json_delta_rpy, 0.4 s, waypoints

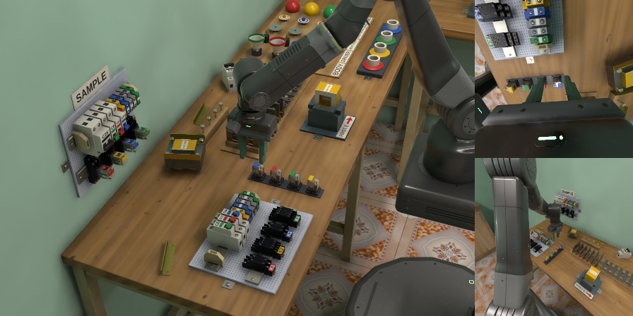R 515 222 112, 0 0 -100, 100 -2 0, 41. Base. Camera 48 1303 1058, 33 -70 -63, -92 -40 -3

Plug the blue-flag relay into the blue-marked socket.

{"arm": {"position": {"x": 5.2, "y": -48.1, "z": -30.4}, "rotation": {"roll": 0.0, "pitch": 0.1, "yaw": -0.5}, "grip": 0.35}, "base": {"forward": 0.0, "left": 0.1, "turn_left": 0.0}}
